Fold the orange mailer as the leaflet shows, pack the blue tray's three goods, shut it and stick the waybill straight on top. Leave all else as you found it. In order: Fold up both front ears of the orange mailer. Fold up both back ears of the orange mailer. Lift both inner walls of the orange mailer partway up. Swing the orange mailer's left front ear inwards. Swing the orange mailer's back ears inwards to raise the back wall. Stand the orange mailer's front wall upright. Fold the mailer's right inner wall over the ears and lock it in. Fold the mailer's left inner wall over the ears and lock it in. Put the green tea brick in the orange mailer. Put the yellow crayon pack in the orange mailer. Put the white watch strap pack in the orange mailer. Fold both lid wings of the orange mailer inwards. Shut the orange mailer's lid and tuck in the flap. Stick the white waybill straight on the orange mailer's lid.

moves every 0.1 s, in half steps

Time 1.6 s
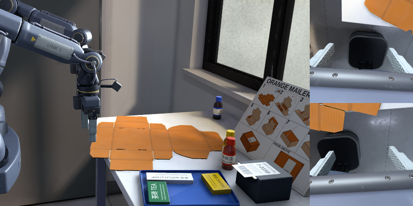C516 R455608511500600500538500408110e391519479 L430602610500600500538500408110e356519620

R498498501 L498498501
B504500496
B516498484
R500500500 L500500500 B531496468
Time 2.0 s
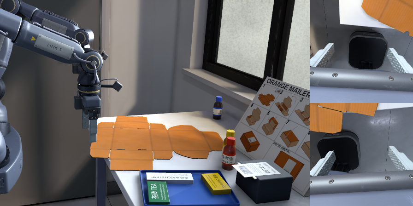C516 R457607509500600500536500407110e392519478 L435601608500600500535500406110e359519620

B545494454
B555493444
B560492439
B558492440
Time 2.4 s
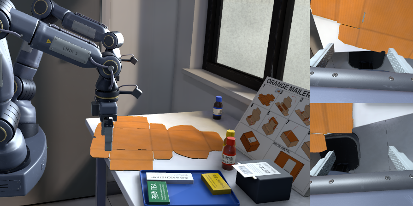C516 R473608496500600500520500402110e403519476 L467602597500600500520500402110e391519621

B554493444
B544494455
B530496469
B515498484
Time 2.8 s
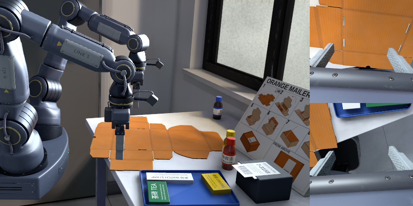C516 R483608485500600500509500400110e411519473 L488602586499600500508500400110e419519618

hold
hold
hold
hold
